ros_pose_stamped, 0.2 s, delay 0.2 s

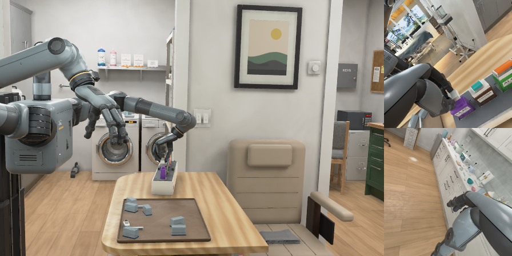R 349 -453 1260, 0 1 -100, 83 -56 0, 96, tips 17 -13 122, 29 106 123, 6 107 125, -18 107 121. L 483 399 1024, -5 0 -100, 100 -5 -5, 12, tips 16 -32 124, 25 -61 125, 6 -61 124, -14 -43 57. Base. Camera 520 -1507 1424, 5 99 -13, 100 -5 3
right_pose: {position: {x: 0.3488, y: -0.4533, z: 1.2603}, orientation: {x: -0.882, y: -0.472, z: -0.003, w: 0.003}}
right_gripper: {position: 0.0960}
right_thumb: {thumb_x: 0.0169, thumb_y: -0.0127, thumb_z: 0.1219}
right_index: {index_x: 0.0291, index_y: 0.1060, index_z: 0.1235}
right_middle: {middle_x: 0.0056, middle_y: 0.1070, middle_z: 0.1246}
right_ring: {ring_x: -0.0180, ring_y: 0.1068, ring_z: 0.1211}
left_pose: {position: {x: 0.4834, y: 0.3990, z: 1.0243}, orientation: {x: -0.725, y: -0.688, z: 0.018, w: 0.016}}
left_gripper: {position: 0.0125}
left_thumb: {thumb_x: 0.0164, thumb_y: -0.0317, thumb_z: 0.1236}
left_index: {index_x: 0.0247, index_y: -0.0606, index_z: 0.1247}
left_middle: {middle_x: 0.0056, middle_y: -0.0608, middle_z: 0.1242}
left_ring: {ring_x: -0.0135, ring_y: -0.0427, ring_z: 0.0565}
base: {forward: 0.0000, left: 0.0000, turn_left: 0.000}

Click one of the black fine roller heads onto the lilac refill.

right_pose: {position: {x: 0.3488, y: -0.4531, z: 1.2604}, orientation: {x: -0.882, y: -0.472, z: -0.002, w: 0.003}}
right_thumb: {thumb_x: 0.0168, thumb_y: -0.0127, thumb_z: 0.1219}
left_pose: {position: {x: 0.4852, y: 0.3988, z: 1.0146}, orientation: {x: -0.731, y: -0.682, z: 0.015, w: 0.011}}
left_gripper: {position: 0.0002}
left_thumb: {thumb_x: 0.0224, thumb_y: -0.0693, thumb_z: 0.1056}
left_index: {index_x: 0.0227, index_y: -0.0401, index_z: 0.1162}
left_middle: {middle_x: 0.0056, middle_y: -0.0433, middle_z: 0.1156}
left_ring: {ring_x: -0.0134, ring_y: -0.0428, ring_z: 0.0564}
